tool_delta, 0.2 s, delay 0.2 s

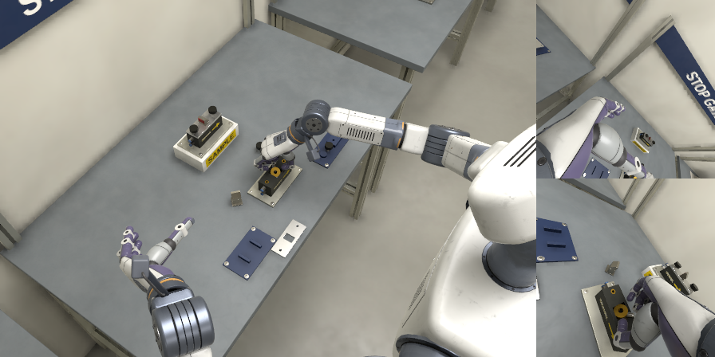R 15 1116 821, 0 100 1, -100 0 -7, 21, tips 16 22 107, 17 72 108, 6 43 74, -10 40 66, -21 39 60. L -191 732 413, 15 25 96, 92 -39 -4, 96, tips 15 12 123, 21 -106 124, 4 -106 125, -13 -107 122, -28 -104 102. Camera 1175, 0 82 58, 100 0 0

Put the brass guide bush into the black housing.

R501500515500500498501t500500500i500500500m500500500r500500500l500500500 L500500500
